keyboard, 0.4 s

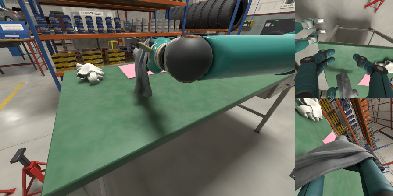R 2 77 417, -28 14 95, 37 -90 24, 0, tips 0 -11 145, 12 3 146, -12 5 147. L -315 54 176, 21 97 13, -52 0 85, 45, tips 0 32 145, 12 -30 146, -12 -31 146. Base. Head -32 31. Camera 1053, 0 52 85, 100 0 0

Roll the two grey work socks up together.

R> d1 k9 j13
